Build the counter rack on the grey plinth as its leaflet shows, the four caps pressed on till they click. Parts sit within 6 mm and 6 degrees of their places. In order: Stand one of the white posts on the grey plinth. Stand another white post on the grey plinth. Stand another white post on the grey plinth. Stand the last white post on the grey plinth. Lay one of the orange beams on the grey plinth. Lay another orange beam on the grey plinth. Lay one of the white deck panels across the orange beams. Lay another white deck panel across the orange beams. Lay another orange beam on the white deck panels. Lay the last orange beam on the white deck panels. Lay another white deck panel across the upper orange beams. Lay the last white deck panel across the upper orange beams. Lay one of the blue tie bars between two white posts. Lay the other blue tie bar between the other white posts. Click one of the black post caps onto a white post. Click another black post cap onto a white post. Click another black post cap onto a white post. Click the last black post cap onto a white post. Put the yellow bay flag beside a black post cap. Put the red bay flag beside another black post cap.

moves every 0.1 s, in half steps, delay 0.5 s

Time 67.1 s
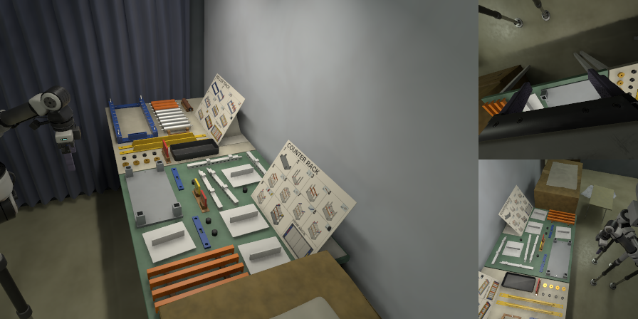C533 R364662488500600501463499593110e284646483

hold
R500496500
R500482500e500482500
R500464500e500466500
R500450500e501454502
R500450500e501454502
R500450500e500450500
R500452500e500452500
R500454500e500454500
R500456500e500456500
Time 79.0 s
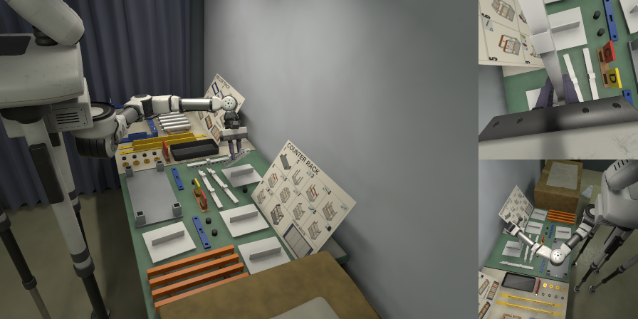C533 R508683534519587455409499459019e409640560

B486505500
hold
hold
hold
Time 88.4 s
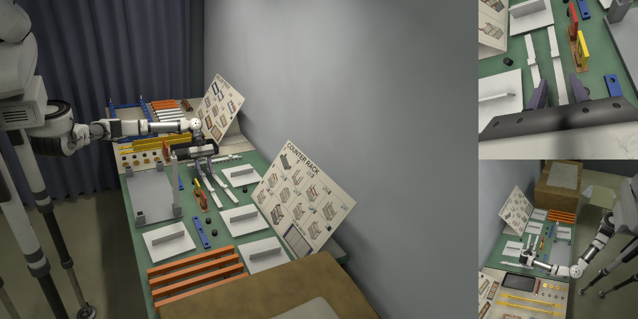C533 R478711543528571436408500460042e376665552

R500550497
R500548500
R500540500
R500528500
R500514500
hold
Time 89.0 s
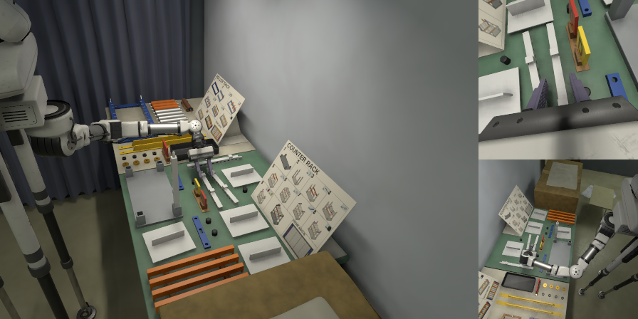C533 R478715543528571436408500460042e376667552

hold
R500500500500500500460
R500500500500500500460
R500500500500500500460
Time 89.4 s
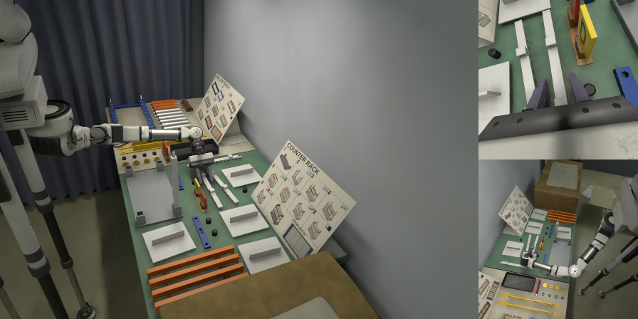C533 R478723543528571436408500460042e377670550

hold
R500500500500500500473
hold
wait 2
R500466503503500500500
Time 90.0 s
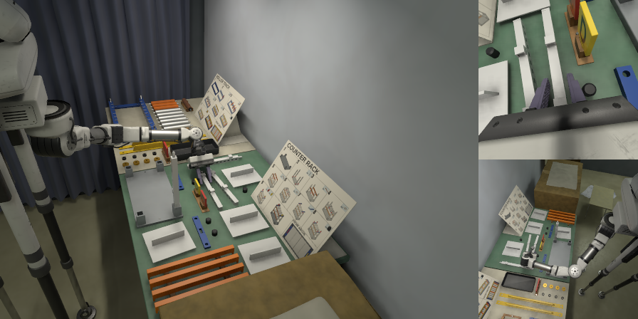C533 R478724543528571436408500460021e377670550

R497432507507500503500
R493408517517500507500
R485412528528500512500
R484418536535500515500
R483424539536500516500
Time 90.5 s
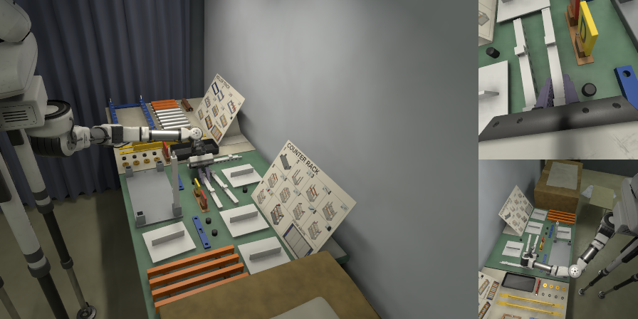C533 R478724543528571436408500460020e377670550

R482424537536500516500
R482424537537500515500
R483422539537500515500
R480424538537500515500
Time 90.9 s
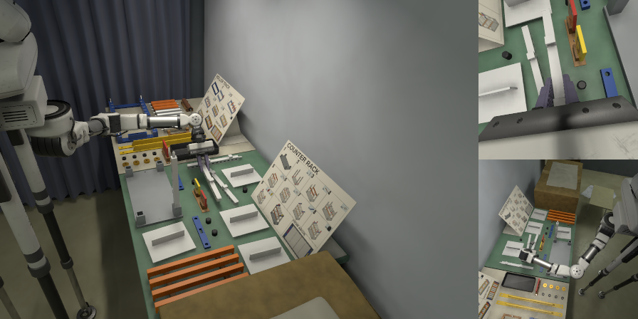C533 R476707547524582447408501460020e375659555

R476426536536500516500
R470432531536500516500
R459438526536500516500
R449446521537500515500
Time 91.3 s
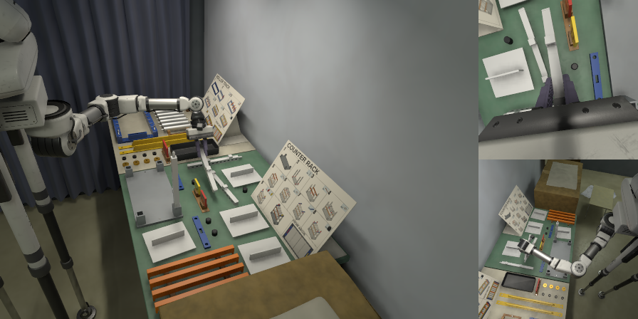C533 R473692554514595471408501460020e375642558

R437454515537500515500
R428460509537500515500
R422466503536500516500
R416468502536500516500
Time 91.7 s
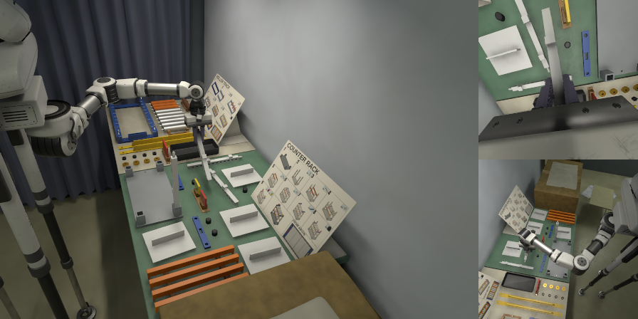C533 R468677561503600496408501460020e376625559

R415468501536500516500
R415468501536500516500
R415468501536500516500
R415470501536500516500
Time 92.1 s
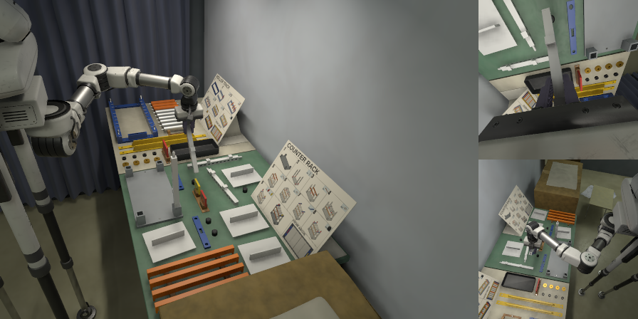C533 R455668564492597523408502460020e370611557

R421478499535500515500e469484490
R431492499531500513500e473506499
R456514499520498508500e489516505
R480528499509498506500
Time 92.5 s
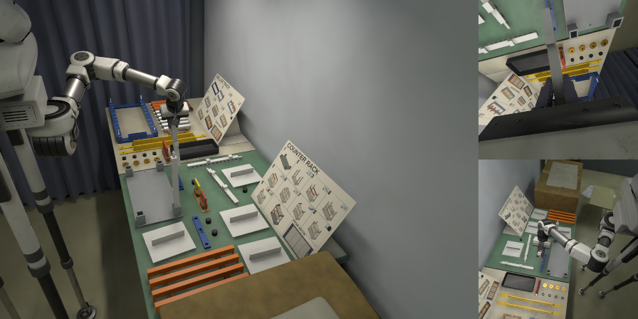C533 R438662564482587547408502461020e361600554

R496524498
hold
hold
hold
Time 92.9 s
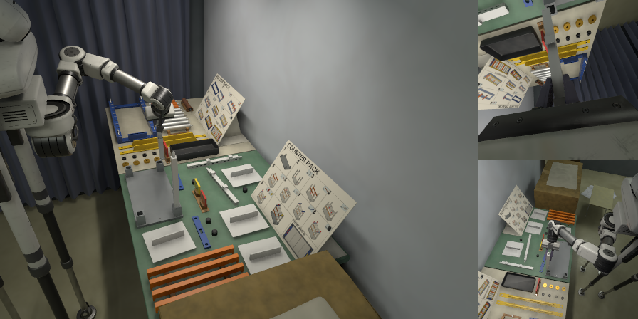C533 R423659564475572565408502462020e354595551

hold
hold
R500504500
R500508500
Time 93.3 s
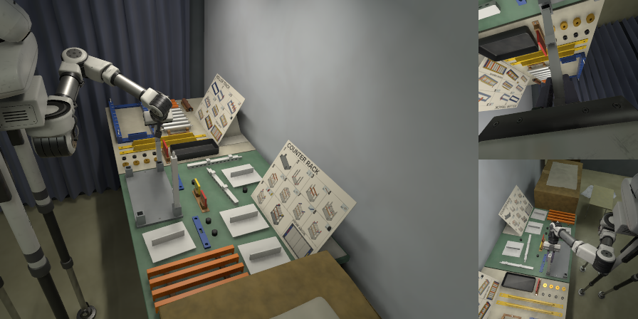C533 R421663564473570566408502461020e355596552

R500512500
R500512500
R500512500
R500512500
R502510499
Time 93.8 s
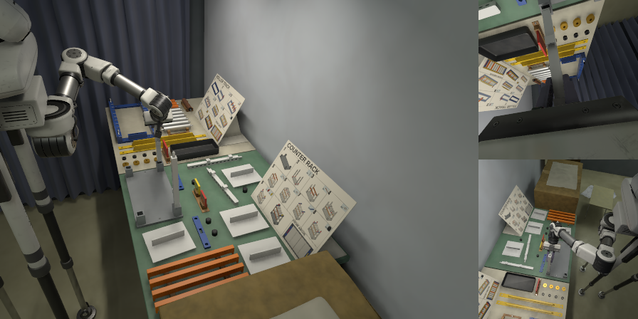C533 R421664564473570566408502461020e355597552

R502510499
R500512500
R500512500
R500512500500500497500
